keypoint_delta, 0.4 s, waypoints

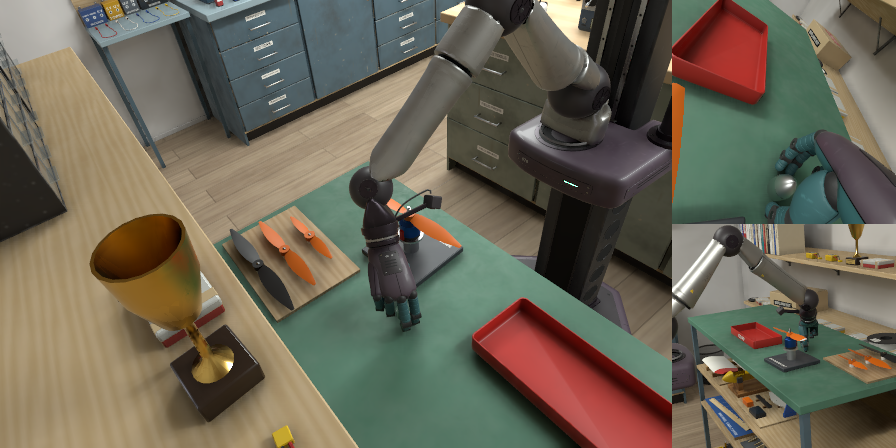R 19 696 517, 0 100 0, 16 0 -99, 37, tips 15 21 124, 24 72 125, 6 73 125, -10 40 63, -22 40 56. Camera 711, -10 67 74, 99 15 0

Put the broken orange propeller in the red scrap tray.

R496449503512501489503498498t501506500i499499500m500497499r500500502l500500502
